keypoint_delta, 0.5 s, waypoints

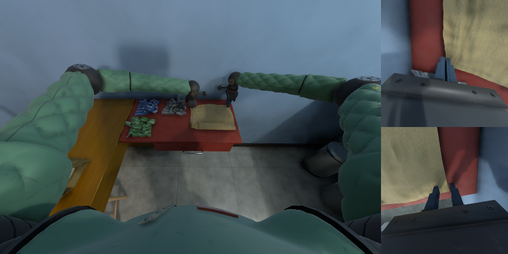R 279 652 722, 0 100 0, 1 0 100, 26. L 12 656 706, 0 96 28, -1 28 -96, 2. Base. Head 0 52. Camera 1432, 0 79 61, 100 0 0

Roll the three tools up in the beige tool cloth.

R499506501499500496500502496 L500503500500502495500500503 B500500500 E501500
